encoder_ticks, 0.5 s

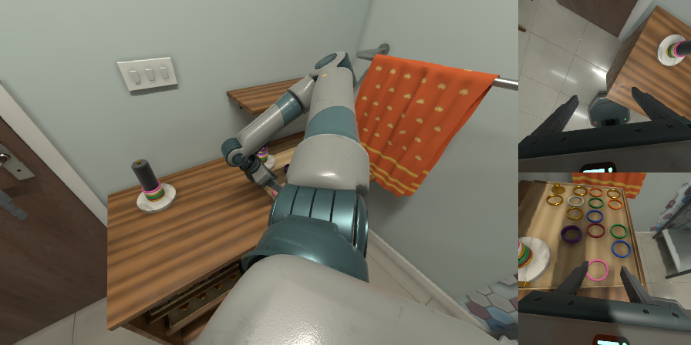R joints -14 103 -18 133 77 -98 1, 226 -597 76, -45 -46 -77, -72 70 0, 77. L joints 100 10 -77 84 -81 106 -104, 602 -27 306, 0 0 -100, 0 -100 0, 128. Torso joints 631. Base. Head -66 41. Camera 88 -80 604, 30 -69 -66, -92 -40 0
1884,3220,1847,3562,2924,937,2056,77,3188,2159,1176,2999,1122,3253,867,128,631,0,0,2048,1292,2516

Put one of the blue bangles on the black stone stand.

2019,3355,1503,3501,3030,1192,2107,77,3187,2159,1175,2999,1121,3253,867,128,631,0,0,2048,1292,2516
